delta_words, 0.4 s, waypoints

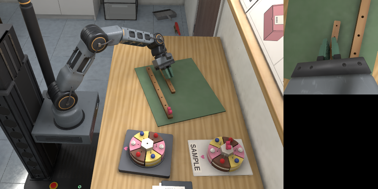R 140 947 1052, 39 71 -59, -83 0 -56, 9. Base. Camera 1002, 0 72 70, 100 0 0

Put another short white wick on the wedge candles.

R up 5 close 9 B500500500
